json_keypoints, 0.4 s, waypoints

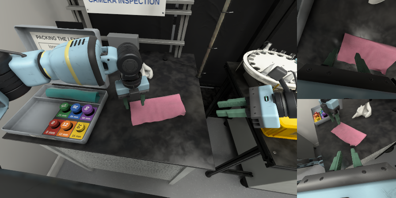R 464 -189 142, 24 75 -62, 95 -30 0, 28. L 506 111 60, 0 0 -100, 41 -91 0, 54. Base. Head 8 50. Camera 205 11 463, 64 9 -77, 14 -99 0
{"right": {"points": [435.4, -278.9, 216.5, 441.0, -181.8, 142.2, 487.0, -196.4, 142.2]}, "left": {"points": [506.4, 110.1, 179.6, 521.2, 76.6, 59.4, 490.8, 144.4, 59.8]}, "base": [0.0, 0.0, 0.000], "head": [0.140, 0.872]}

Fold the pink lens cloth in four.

{"right": {"points": [435.4, -278.9, 216.2, 441.0, -181.8, 141.9, 487.0, -196.4, 141.9]}, "left": {"points": [502.6, 112.0, 162.2, 517.5, 75.8, 42.8, 489.1, 144.5, 41.6]}, "base": [0.0, 0.2, 0.000]}
